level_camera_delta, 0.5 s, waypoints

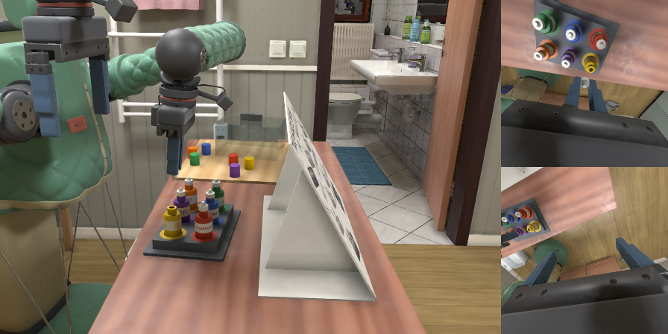R -220 135 573, 0 100 0, -19 0 -98, 110. L -142 289 815, -10 99 2, -8 1 -100, 16. Camera 453, 0 34 94, 100 -1 0

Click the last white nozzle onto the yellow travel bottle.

R500499501 L495543484500503500484
